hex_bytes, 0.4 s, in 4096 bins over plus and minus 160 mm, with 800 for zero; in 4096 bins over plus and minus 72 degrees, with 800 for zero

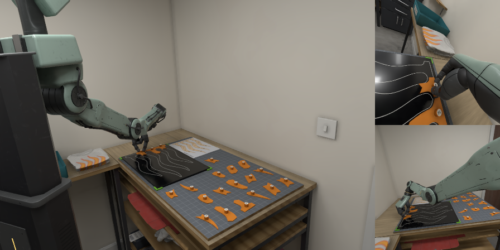R -320 584 1473, -3 100 0, -100 -3 9, 3, tips 20 41 149, 21 72 150, 8 53 81, -13 50 72. Base. Camera 628, -2 29 96, 100 7 0

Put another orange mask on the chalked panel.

800800800800800800F437FF7E380180081C802800800800800800800800800800
